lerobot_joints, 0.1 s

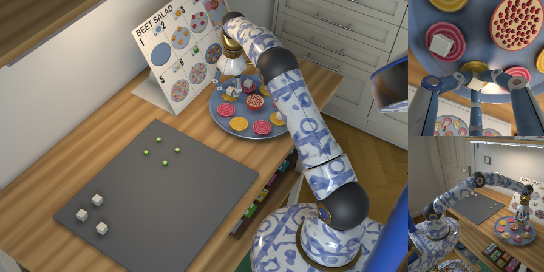R joints 26 55 -16 59 14 68 -132, 559 -340 38, -1 0 -100, 0 100 0, 21, tips 0 -17 145, 16 9 146, -17 10 146. Torso joints 520. Base. Camera -30 672 1127, 38 -55 -75, -82 -57 0
{"j1.pos": 26.5, "j2.pos": 55.4, "j3.pos": -16.0, "j4.pos": 59.3, "j5.pos": 14.1, "j6.pos": 67.6, "j7.pos": -131.5, "grip.pos": 15, "thumb_x.pos": 0.0, "thumb_y.pos": -17.4, "thumb_z.pos": 145.5, "index_x.pos": 16.1, "index_y.pos": 9.0, "index_z.pos": 146.3, "middle_x.pos": -16.9, "middle_y.pos": 9.6, "middle_z.pos": 145.8, "t1.pos": 519.9, "forward.pos": 0.0, "left.pos": 0.0, "turn_left.pos": 0.0}

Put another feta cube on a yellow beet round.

{"j1.pos": 26.4, "j2.pos": 55.5, "j3.pos": -15.9, "j4.pos": 59.9, "j5.pos": 14.1, "j6.pos": 66.7, "j7.pos": -131.5, "grip.pos": 4, "thumb_x.pos": 0.0, "thumb_y.pos": -15.4, "thumb_z.pos": 144.7, "index_x.pos": 10.4, "index_y.pos": 7.6, "index_z.pos": 144.2, "middle_x.pos": -11.7, "middle_y.pos": 7.8, "middle_z.pos": 143.5, "t1.pos": 519.8, "forward.pos": 0.1, "left.pos": -0.1, "turn_left.pos": 0.0}
